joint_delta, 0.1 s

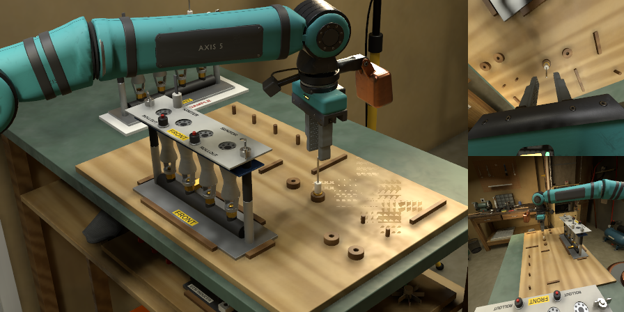R joints 8 19 74 0 86 -7, 843 -113 973, 0 0 -100, 3 100 0, 30. Camera 218 -1101 1608, 37 79 -48, 89 -44 -5

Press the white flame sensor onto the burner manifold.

R500500522500478500500
